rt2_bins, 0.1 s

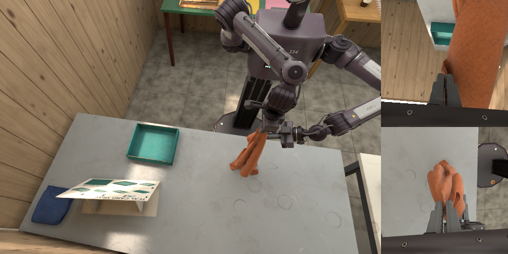R 500 -68 494, -1 0 -100, -100 -1 1, 5. L 452 -23 358, -3 -90 -44, 100 -3 0, 2. Base. Camera 924 -258 1231, -46 -11 -88, -18 98 -3

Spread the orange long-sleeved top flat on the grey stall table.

0 128 128 128 128 128 128 255 130 136 131 136 128 130 255 128 128 128
